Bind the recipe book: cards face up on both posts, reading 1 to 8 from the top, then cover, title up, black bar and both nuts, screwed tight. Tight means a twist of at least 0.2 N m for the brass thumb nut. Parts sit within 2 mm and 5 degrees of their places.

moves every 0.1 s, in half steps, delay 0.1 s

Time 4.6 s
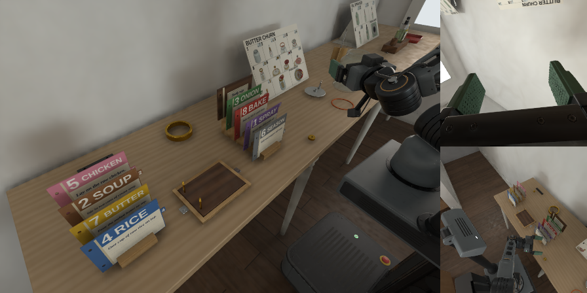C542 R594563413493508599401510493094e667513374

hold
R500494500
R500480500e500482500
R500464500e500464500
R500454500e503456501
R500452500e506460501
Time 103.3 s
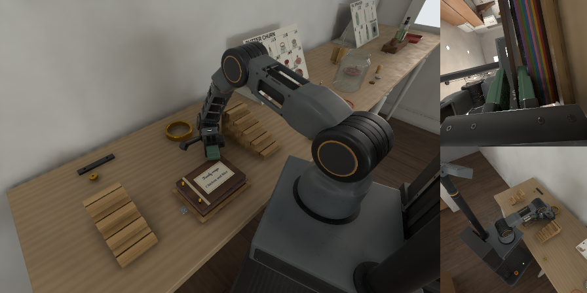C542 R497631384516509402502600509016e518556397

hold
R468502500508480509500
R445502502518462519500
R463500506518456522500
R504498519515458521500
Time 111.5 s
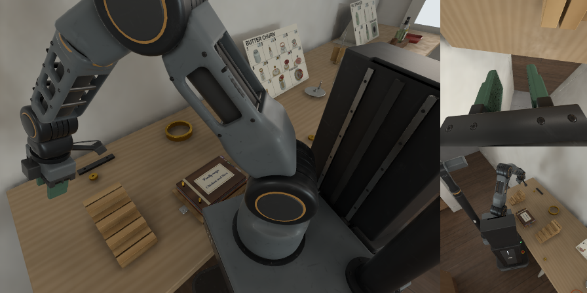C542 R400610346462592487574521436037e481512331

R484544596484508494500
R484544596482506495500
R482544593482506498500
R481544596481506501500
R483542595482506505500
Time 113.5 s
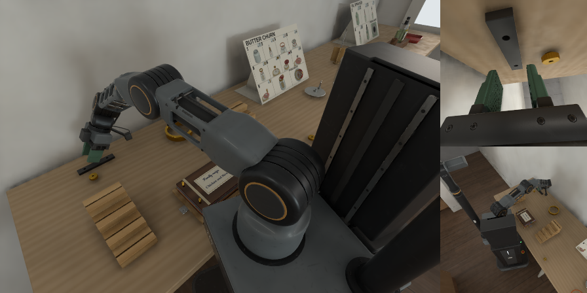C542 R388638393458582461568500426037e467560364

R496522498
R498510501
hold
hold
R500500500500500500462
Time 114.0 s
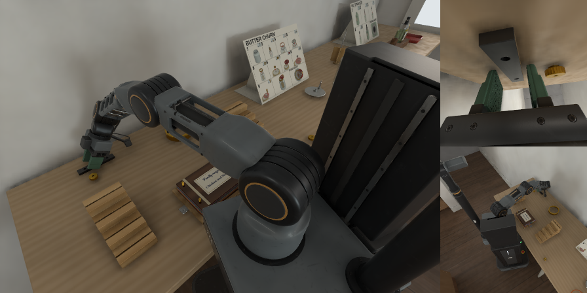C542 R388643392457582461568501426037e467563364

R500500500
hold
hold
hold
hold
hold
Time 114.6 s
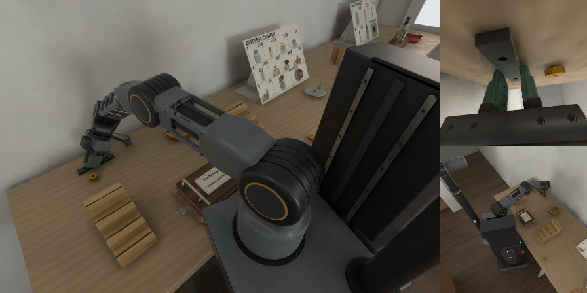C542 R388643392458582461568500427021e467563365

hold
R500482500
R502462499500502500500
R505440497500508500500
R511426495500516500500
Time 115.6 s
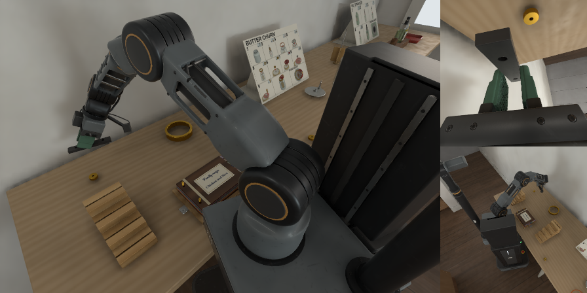C542 R396610388446582480535501406021e478527355

R519450492500526500500
R509474496
R502490499499502498500
hold
R500500500500500500500
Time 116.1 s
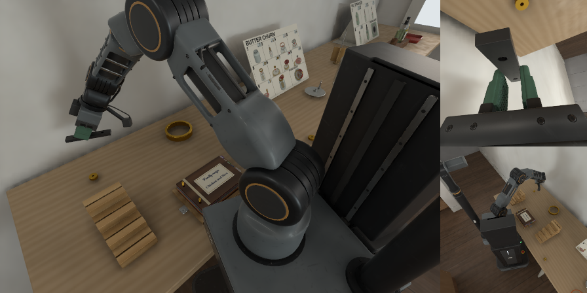C542 R398605388445582484527500404021e482520351

hold
R500500500
hold
hold
B496500497
B485500490
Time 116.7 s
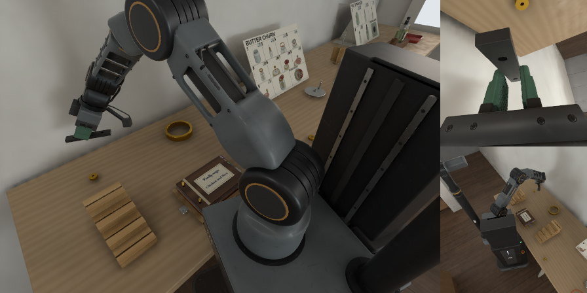C542 R398605388445582485527500404021e483520351

B471501481
B457501472
R505498504 B448502467
B444502465
B447502466
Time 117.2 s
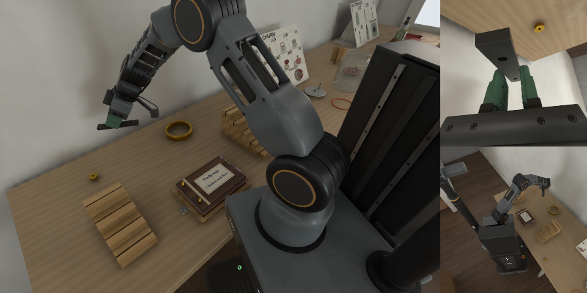C542 R424605408443582490518500402021e508520365

B453501471
B463501477
B477500486
R495502496
hold
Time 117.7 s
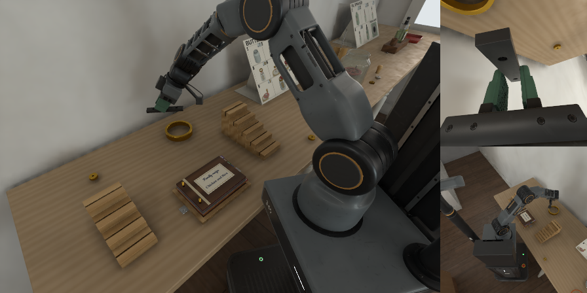C542 R451605424442582495509500400021e527520373

hold
hold
R510504479496512498500 B500500500
R517512454492526496500
R528516432491538494500
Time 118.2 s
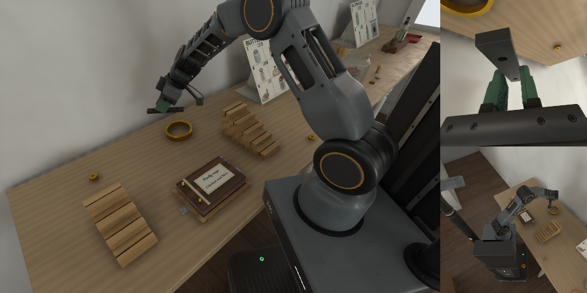C542 R451606421443582497503498400021e527517370

R538520418490544492500
R541522411491546494500
R539522409493546493500
R541524408495544493500
R539524409498540494500
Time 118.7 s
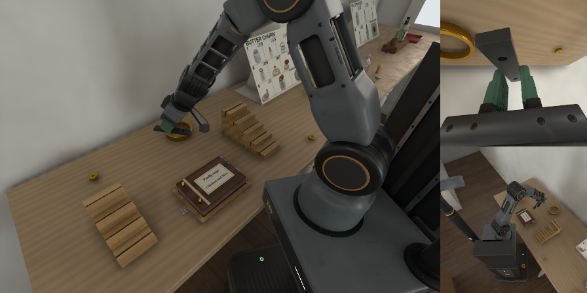C542 R462612395451586515458492409021e532507355

R539522409501538494500
R538522411503534498500
R539524409506530498500
R538524411509524499500
R537522413511520502500
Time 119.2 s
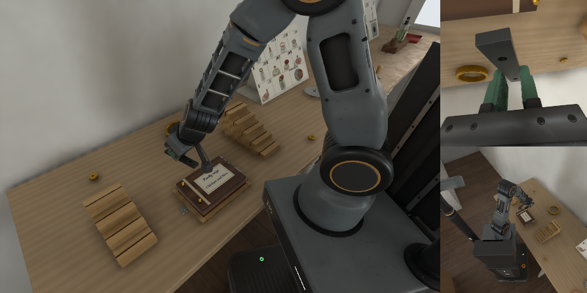C542 R472618373459586531434496425021e533503341

R535522420511516502500
R528520439508512502500
R518518463506506501500
R507514483
R501510494
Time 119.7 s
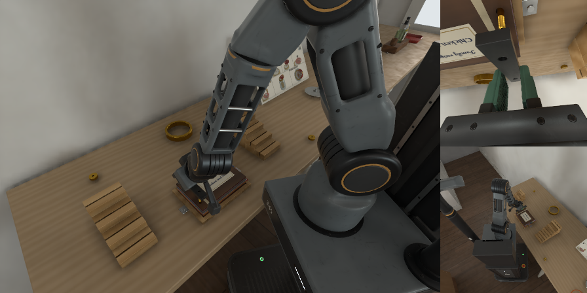C542 R479623357462582543426501433021e530504333

hold
hold
hold
R498502501
R497508502
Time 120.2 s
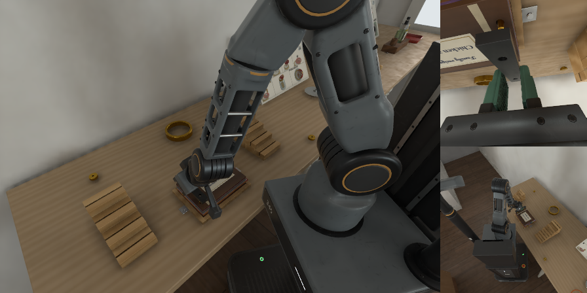C542 R479624357462582542426500432021e529504333

R498512504
R499516503
R500518500
R500518500
R500516500
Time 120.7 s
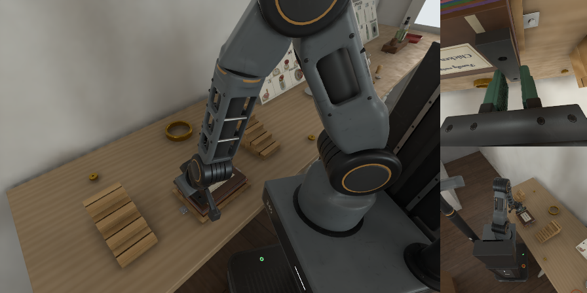C542 R479628357462582542426500432021e524507334

R500516500
R502514499
R500510500500500500521
R500506500
R500502500
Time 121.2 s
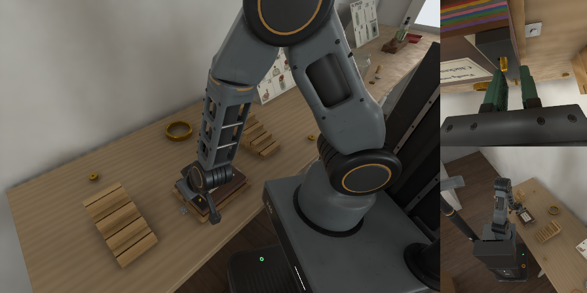C542 R479631357462582542426500432026e521509334

hold
hold
hold
hold
hold
R499482503502498499500
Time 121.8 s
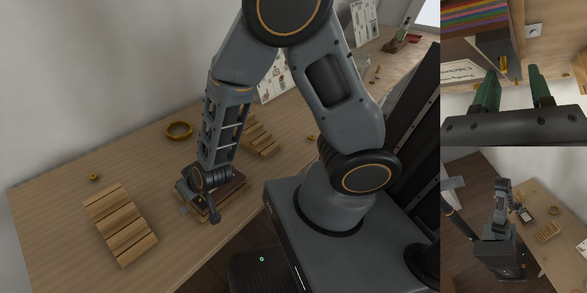C542 R479631357462582542426500432042e521509334

R500464507503492498500
R503460525508476487500
R505468545515458475500
R511484568520440466500
R520498586524428461500
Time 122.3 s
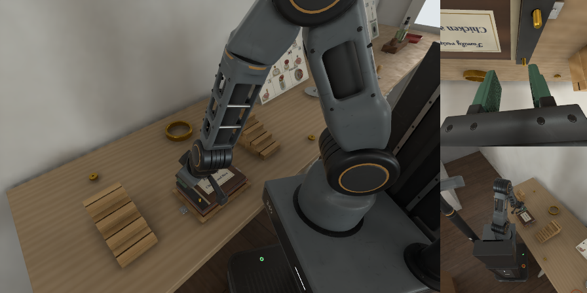C542 R480623367463584539452519415042e530504339

R531504593523428460500
R541504594521434461500
R554504592519440465500
R563504588516446467500
R569504581513450469500
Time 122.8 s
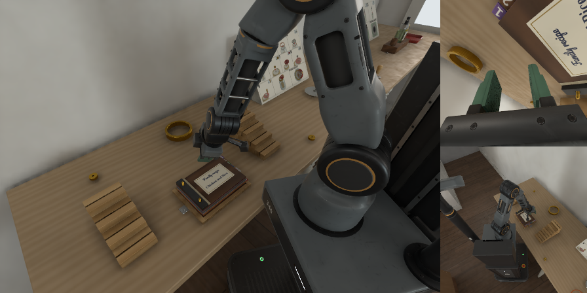C542 R494624393472590534523541412042e536504352

R574504575512452472500
R584504568511452473500
R591504561509454472500
R595506553507454471500
R597506545503452473500
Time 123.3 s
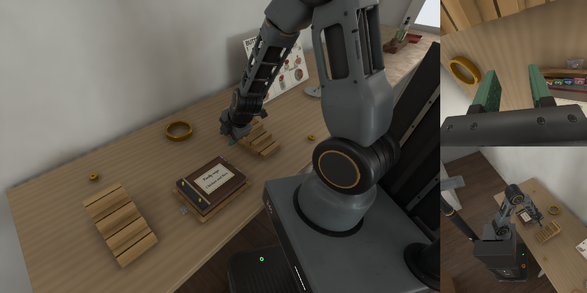C542 R515625409480593531564536433042e546504361

R602506539503448476500
R605508529503444476500
R606508519501440477500
R608508508498434477500
R607508499496426476500
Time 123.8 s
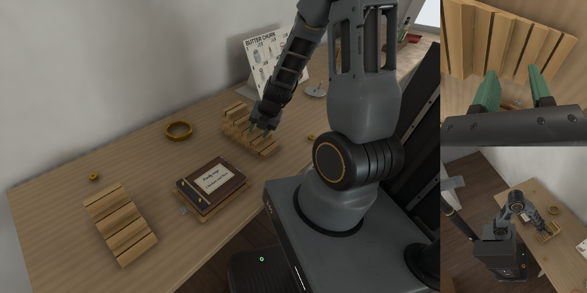C542 R545626416487597521598516485042e558503365

R608508491494418477500
R605506490495410479500
R601506498494404480500
R595506514495400482500
R592506531496398483500
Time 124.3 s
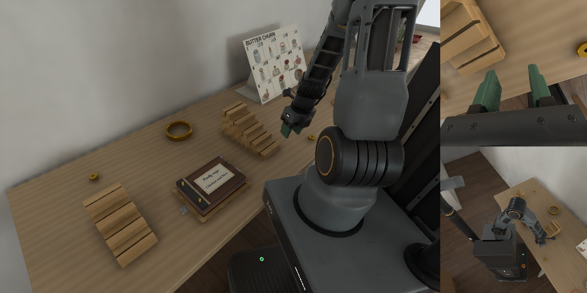C542 R570627415491599508580502560042e570505369

R588504543497398485500
R585506548496398488500
R572516545496412488500
R557528536498430490500
R533536523498456494500
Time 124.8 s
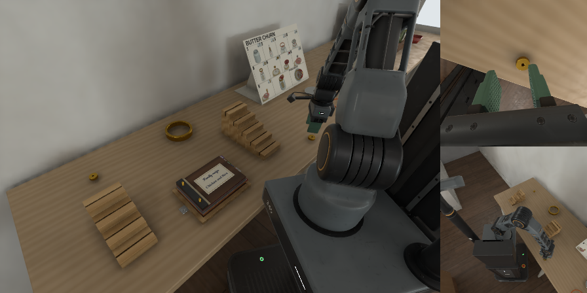C542 R591631426499600500508500600042e578513379

R514536513501480497500
R502524506
hold
R497500499500500500500
hold
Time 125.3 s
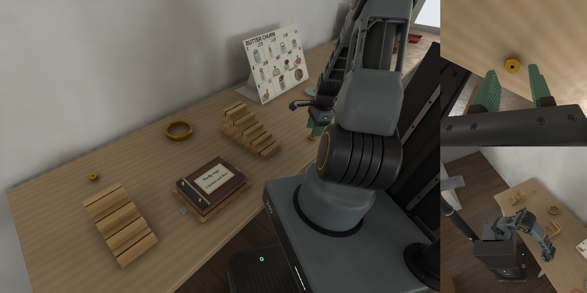C542 R593636428500600500499500600042e580516383

R500502500
R502512499
R501524497
R501532497
R502534499
R502528499
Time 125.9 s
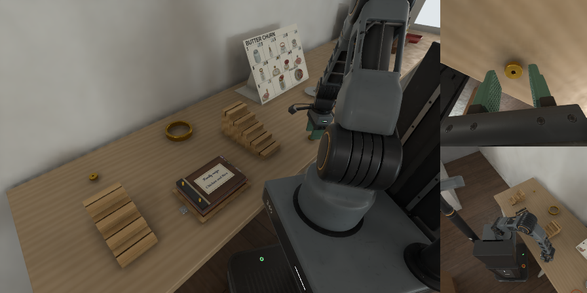C542 R593641427500600499499501600042e581520386

R500518500
R500508500
hold
hold
R499500498500500500460
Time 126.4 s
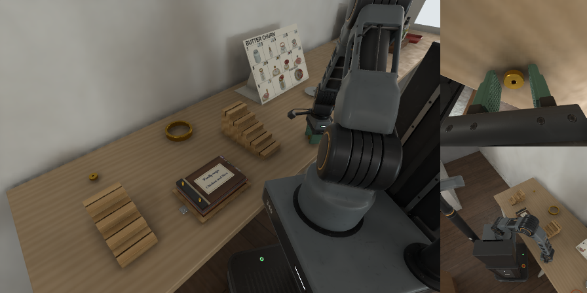C542 R594645427500600500499500600042e582522388

R499500498500500500460
R500500500500500500460
hold
R500500500500500500461
hold
